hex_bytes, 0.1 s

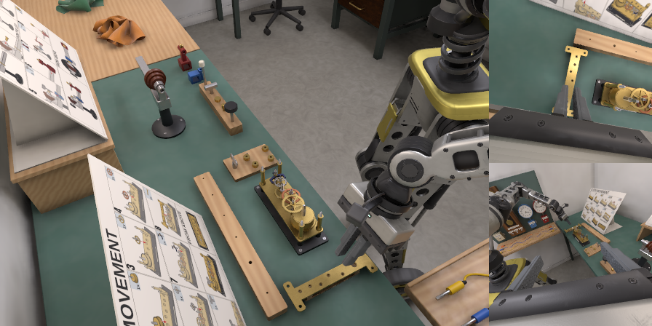R 61 341 943, 9 35 -93, -99 -1 -10, 110. L 140 604 336, -36 91 -18, -44 0 90, 11. Base. Camera 1536, -4 73 68, 100 6 0

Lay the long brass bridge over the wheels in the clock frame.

8008008008008008000007FF7FE865800800800A38800800800
